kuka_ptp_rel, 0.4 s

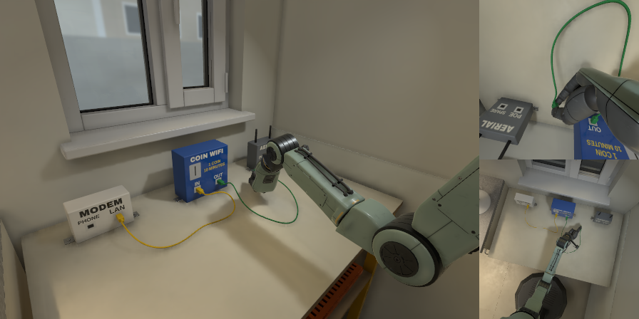R joints -1 14 94 -11 -67 -159, 739 -60 72, 94 -29 -20, -17 11 -98, 0, tips 19 43 148, 21 70 150, 9 54 76, -13 52 68. Torso joints 643. Base. Camera 102 434 472, 77 -49 -40, -53 -85 3

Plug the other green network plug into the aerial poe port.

PTP_REL {A1 4.94, A2 2.81, A3 -7.94, A4 -4.56, A5 6.66, A6 3.09}
